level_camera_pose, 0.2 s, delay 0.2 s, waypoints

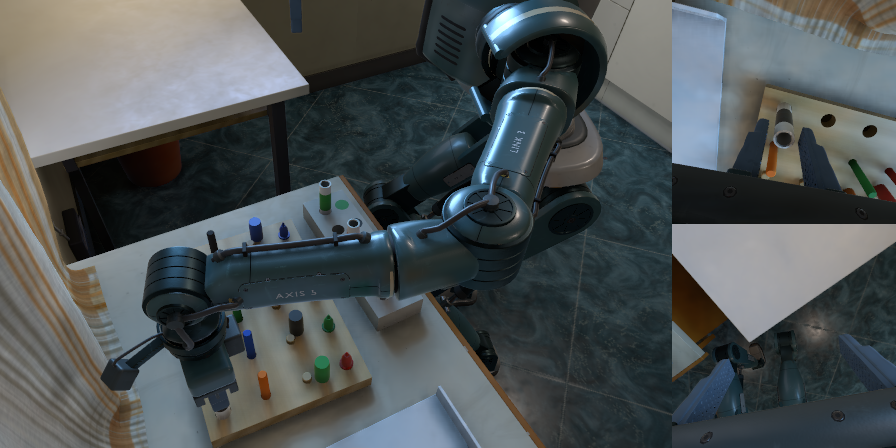R -74 505 1033, 0 100 0, -7 0 100, 110. L -143 630 305, 1 100 0, -43 0 90, 32. Base. Camera 727, 1 74 68, 100 -1 0
R481626508500600500493500600110 L464657326501600500457500590032 B500500500

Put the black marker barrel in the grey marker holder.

L464660326
